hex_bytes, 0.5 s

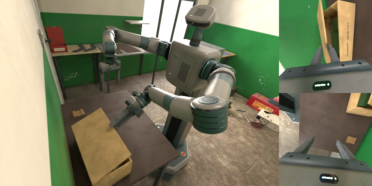R -151 527 815, 0 100 0, -82 0 -57, 100. L -73 547 462, -70 53 -49, 43 85 30, 30. Base. Camera 739, 6 58 81, 99 -10 0

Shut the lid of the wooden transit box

8008008008008008003727F6A538E17877FA804C4C800800800
